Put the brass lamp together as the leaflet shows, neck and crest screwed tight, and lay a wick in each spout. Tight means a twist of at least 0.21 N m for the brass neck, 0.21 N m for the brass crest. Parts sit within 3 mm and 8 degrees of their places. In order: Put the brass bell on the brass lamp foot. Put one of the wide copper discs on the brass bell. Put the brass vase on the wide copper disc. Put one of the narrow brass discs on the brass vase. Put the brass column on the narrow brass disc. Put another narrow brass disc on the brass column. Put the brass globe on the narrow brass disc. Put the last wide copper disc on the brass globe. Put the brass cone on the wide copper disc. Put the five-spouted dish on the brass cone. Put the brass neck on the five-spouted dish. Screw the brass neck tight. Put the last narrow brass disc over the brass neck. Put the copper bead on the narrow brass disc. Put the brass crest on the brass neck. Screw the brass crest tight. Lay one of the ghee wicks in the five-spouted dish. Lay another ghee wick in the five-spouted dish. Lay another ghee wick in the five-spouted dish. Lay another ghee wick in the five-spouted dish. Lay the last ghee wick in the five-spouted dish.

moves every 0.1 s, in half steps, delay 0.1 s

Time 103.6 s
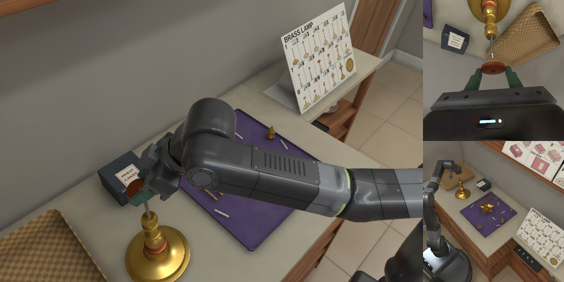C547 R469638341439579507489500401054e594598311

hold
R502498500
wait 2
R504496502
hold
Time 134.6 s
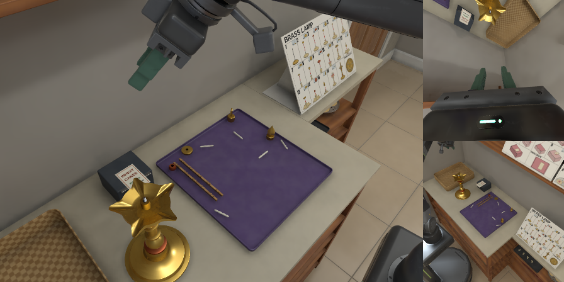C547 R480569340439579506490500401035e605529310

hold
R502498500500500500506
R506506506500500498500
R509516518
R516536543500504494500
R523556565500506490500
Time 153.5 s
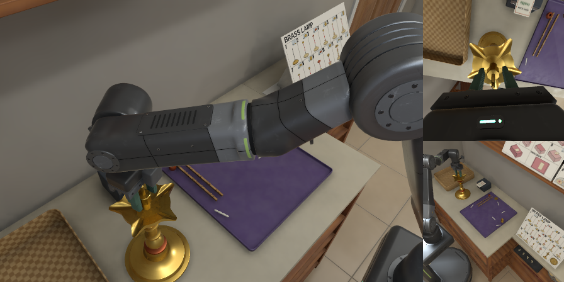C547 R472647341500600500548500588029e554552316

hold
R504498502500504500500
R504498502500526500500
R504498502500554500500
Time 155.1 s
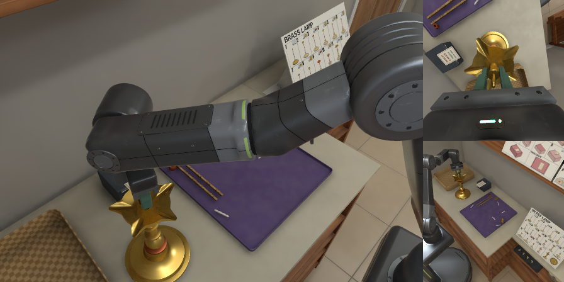C547 R472647341500600500530500405025e554551316

R504498502500616500500
R504498502500616500500
R504498502500616500500
R504498502500616500500
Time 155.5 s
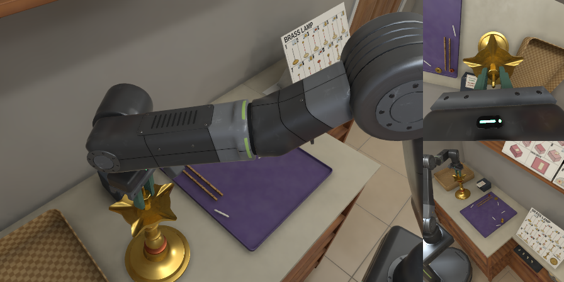C547 R472647341500600500458500409025e554551316

R504498502500616500500
R504498502500616500500
R504498502500616500500
R504498502500616500500
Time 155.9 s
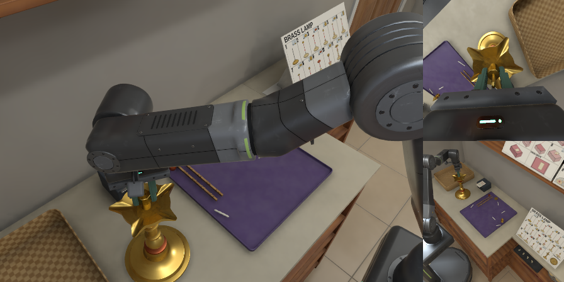C547 R472647341500600500402500480025e554551316

R504500502500616500500
R504500502500616500500
R504500502500616500500
R504500502500612500500
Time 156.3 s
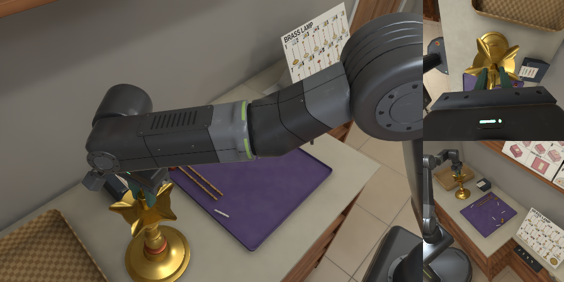C547 R472647341500600500420500560025e554552316

R504500502500594500500
R504498502500572500500
R504498502500542500500
hold
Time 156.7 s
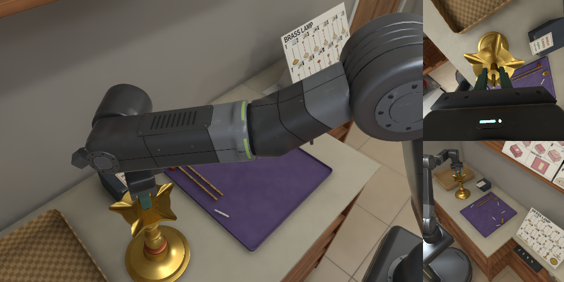C547 R472647341500600500469500595025e553552316

hold
hold
R504498502500500500516
hold
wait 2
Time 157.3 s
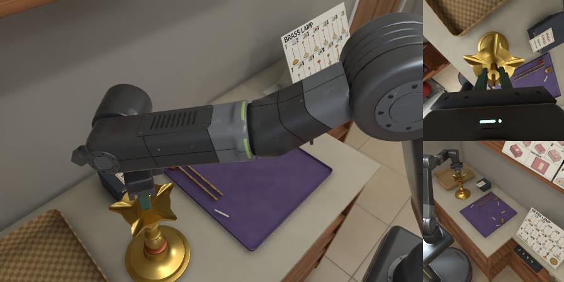C547 R472647341500600500472500596025e553552316

hold
hold
R502500498500486500500
R502498500500462500500
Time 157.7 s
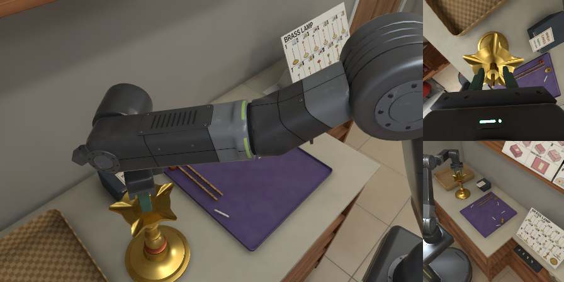C547 R472647341500600500471500596041e553552316

R502498500500434500500
R504498500500408500500
R504498500500392500500
R502498500500386500500
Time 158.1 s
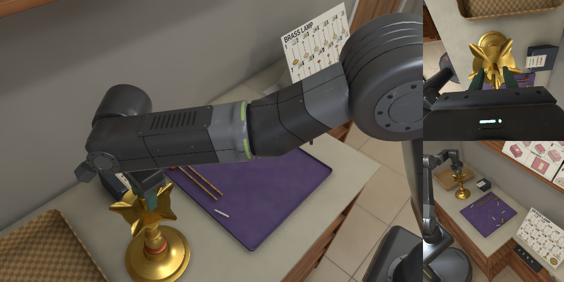C547 R472647341500600500426500567041e553552316

R502498500500386500500
R502498500498386500500
R504498500498386500500
R504498500500386500500
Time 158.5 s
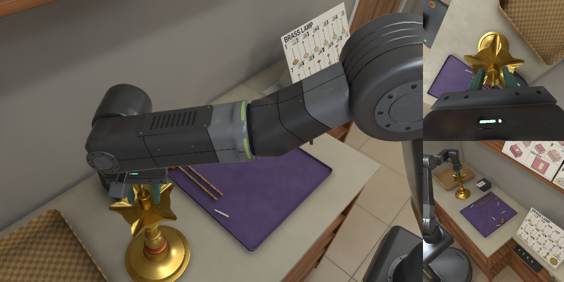C547 R472647341500600500401500489041e553552316

R504498500500386500500
R502498500500386500500
R502498502500386500500
R502498500500386500500
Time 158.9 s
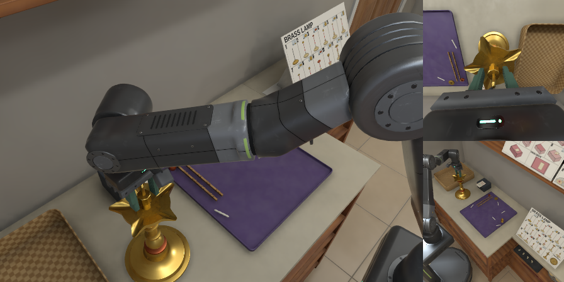C547 R472647341500600500442500419041e553552316

R504498500500386500500
R504498500500386500500
R504498500500386500500
R502498500500386500500
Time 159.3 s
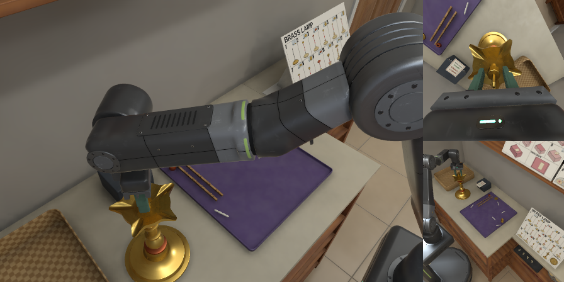C547 R472647341500600500522500402041e553552316

R502498500500386500500
R502498500500386500500
R504498500500386500500
R504498500500386500500
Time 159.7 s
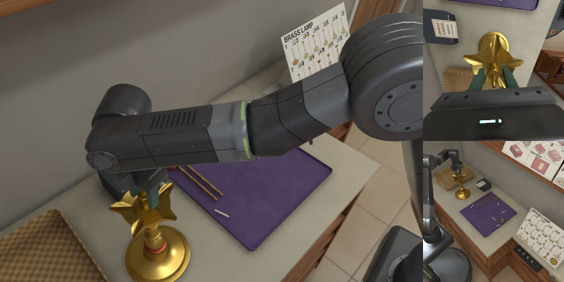C547 R472647341500600500587500451041e553552316

R504498500500386500500
R502498500500386500500
R502498500500386500500
R502498500500386502500
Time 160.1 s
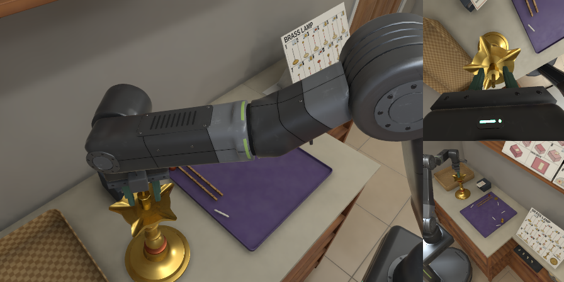C547 R472647341500600500595499532041e553552316

R504498500500398502500
R504498500500418500500
R502498500500446500460
R502498500500474500500
